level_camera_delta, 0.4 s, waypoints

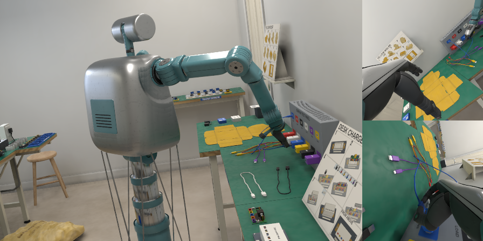R 392 554 1829, 47 88 3, -7 0 100, 5, tips 19 33 107, 19 59 108, 7 45 62. L -75 253 2320, 26 97 0, -97 26 1, 96, tips 15 12 123, 21 -106 124, 4 -106 125. Base. Camera 1424, -3 20 98, 99 15 0

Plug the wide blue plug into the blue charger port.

R506500500500500500495t501517490i503485491m500500500 L500500500 B500500500
